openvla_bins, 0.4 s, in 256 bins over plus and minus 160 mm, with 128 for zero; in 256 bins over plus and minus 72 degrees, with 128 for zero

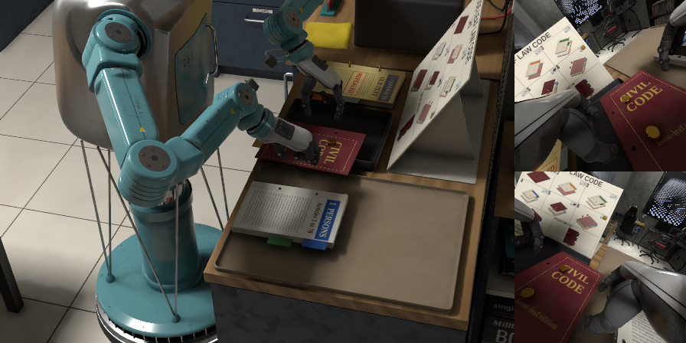R 90 -28 1742, 16 53 83, 94 17 -29, 35, tips 15 12 125, 15 80 126, 6 43 74. L 152 -137 1871, 1 85 52, -94 -17 28, 35, tips 15 -13 124, 15 -81 125, 6 -44 74. Base. Camera 1143, -5 -78 -63

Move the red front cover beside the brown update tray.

127 130 129 128 129 129 91 128 128 128 128 128 128 128 128 128 128 130 130 128 129 129 91 128 128 128 128 128 128 128 128 128 128 128 128
